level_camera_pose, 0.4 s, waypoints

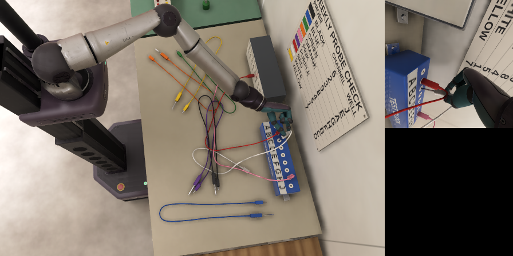R 296 1030 338, 37 38 -85, 92 0 40, 2, tips 11 34 125, 16 57 127, 7 45 62, -10 43 56, -22 42 51. Base. Camera 1168, -5 94 33, 100 5 0
R574758334537538415592500540002t500500500i500500500m500500500r500500500l500500500 B500500500

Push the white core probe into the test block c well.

R570761333537538415592500540000t506526490i505475489l501499501
